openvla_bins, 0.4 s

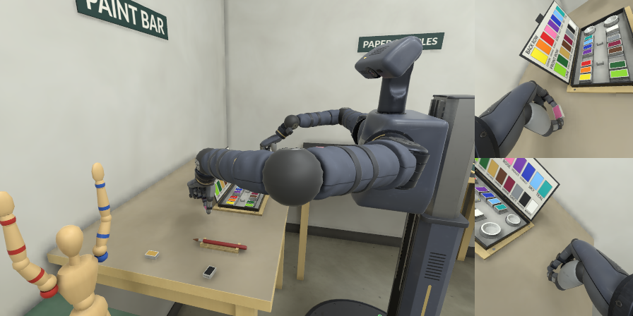R 149 11 1255, -4 96 28, -99 -7 8, 0, tips 14 37 123, 19 48 125, 6 44 68, -10 41 61, -21 40 55. L -101 160 824, -1 95 33, 37 31 -88, 16, tips 15 -24 124, 15 -65 125, 7 -45 65, -10 -42 58, -21 -41 52. Camera 433, -1 -96 -28

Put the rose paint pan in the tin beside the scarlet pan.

128 128 128 128 128 128 0 128 128 128 128 128 128 128 128 128 128 128 128 128 128 128 171 117 163 126 64 108 1 128 128 128 128 128 128 128 128 128 128 128 128 128 128 128
